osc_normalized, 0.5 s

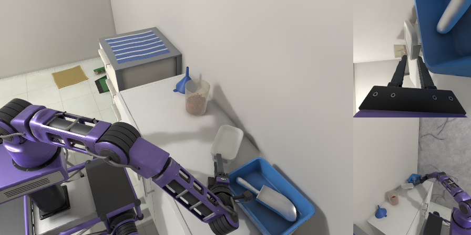R 586 -279 69, 49 84 -22, -19 -14 -97, 29. Camera 223 -680 799, 31 64 -70, 90 -44 1

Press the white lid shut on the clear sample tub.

[0.027, 0.004, 0.288, -0.235, 0.121, -0.096, 0.99]
